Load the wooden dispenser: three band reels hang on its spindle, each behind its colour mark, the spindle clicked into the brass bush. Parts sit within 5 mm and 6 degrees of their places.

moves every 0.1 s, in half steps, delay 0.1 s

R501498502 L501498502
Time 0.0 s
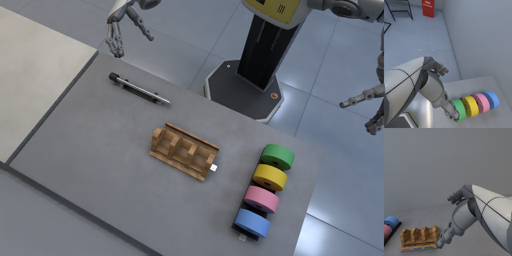C568 R458652383541567438429481432104t509490633i525612635m507613635r489613631e454691486 L619654321441568456420457541104t509510633i525388635m507387635r489387631e708629369

B504503498
B513511492
B525520485
B535528479
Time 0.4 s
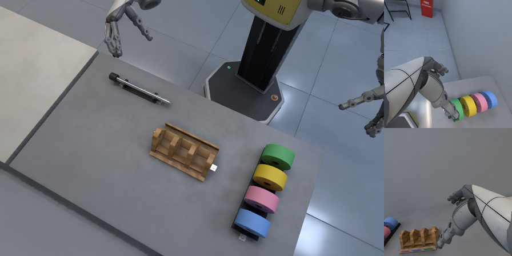C568 R456651382540567437428481433104t509490633i525612635m507613635r489613631e454691484 L616653317441568457420457542104t509510633i525388635m507387635r489387631e707629365

B540532477
B541532476
B535527479
B526520485
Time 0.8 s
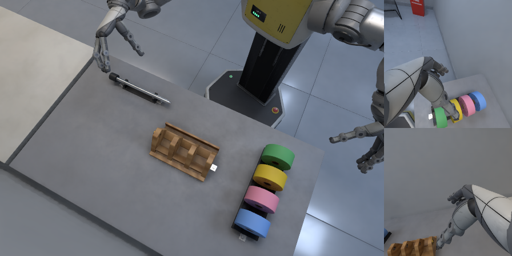C568 R449652366535567435423482439104t509490633i525612635m507613635r489613631e454691471 L603655290438568462424457548104t509510633i525388635m507387635r489387631e696629331

B513510492
hold
hold
hold
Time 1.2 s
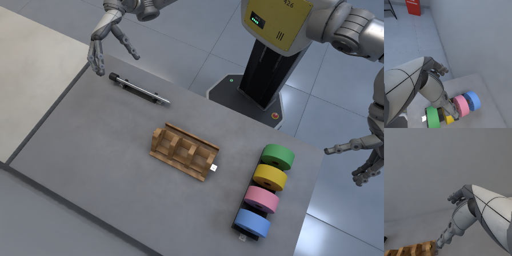C568 R447652366534567434422481440104t509490633i525612635m507613635r489613631e454691469 L600654287437568463424457549104t509510633i525388635m507387635r489387631e694629325

R499502496
L499502496
hold
hold
